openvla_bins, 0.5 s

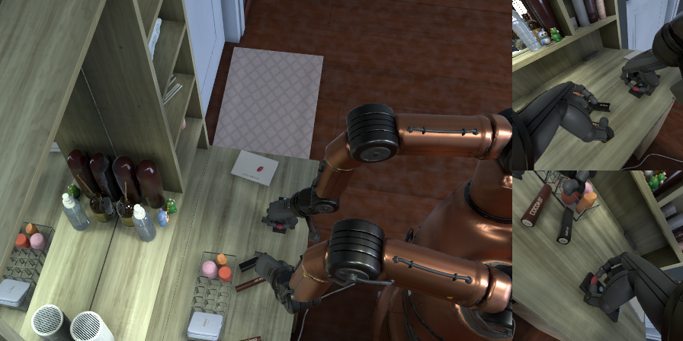R 59 143 1844, 2 49 87, -98 -14 11, 7, tips 14 24 90, 15 52 91, 5 37 56, -8 35 50. L 50 218 1738, 25 2 97, 90 37 -24, 19, tips 13 -17 90, 14 -62 91, 5 -36 62, -9 -34 56. Camera 1693, -3 -49 -87

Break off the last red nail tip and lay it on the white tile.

128 123 118 128 128 128 0 129 129 128 129 127 128 128 128 128 128 128 128 128 128 128 128 128 128 60 128 128 128 128 128 128 128 128 128 128 128 128
